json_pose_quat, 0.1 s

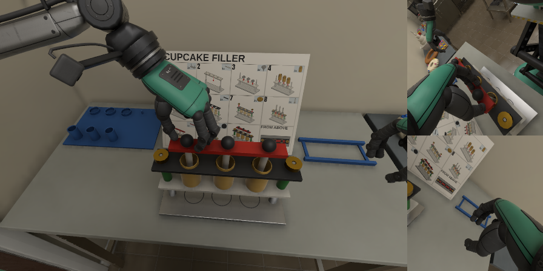R 386 -273 1007, -1 0 -100, 99 13 -1, 38, tips 15 20 124, 24 73 125, 7 73 125, -10 40 66, -21 39 60. L 350 95 1047, 0 0 -100, 18 98 0, 37, tips 15 -20 124, 24 -72 126, 6 -72 125, -10 -40 61, -22 -40 55. Base. Head 11 43. Camera 123 15 1322, 65 14 -75, 19 -98 -2
{"right": {"position": [0.386, -0.273, 1.007], "rotation": [0.005, -0.660, -0.751, 0.002], "gripper": 0.038, "thumb": [0.015, 0.020, 0.124], "index": [0.024, 0.073, 0.125], "middle": [0.007, 0.073, 0.125], "ring": [-0.010, 0.040, 0.066], "little": [-0.021, 0.039, 0.060]}, "left": {"position": [0.350, 0.095, 1.047], "rotation": [0.003, -0.092, -0.996, 0.000], "gripper": 0.037, "thumb": [0.015, -0.020, 0.124], "index": [0.024, -0.072, 0.126], "middle": [0.006, -0.072, 0.125], "ring": [-0.010, -0.040, 0.061], "little": [-0.022, -0.040, 0.055]}, "base": [0.000, 0.000, 0.000], "head": [0.187, 0.746]}

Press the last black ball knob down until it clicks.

{"left": {"position": [0.350, 0.095, 1.046], "gripper": 0.042, "thumb": [0.015, -0.017, 0.125], "index": [0.024, -0.073, 0.126], "middle": [0.006, -0.073, 0.125], "ring": [-0.010, -0.040, 0.064], "little": [-0.021, -0.040, 0.057]}}
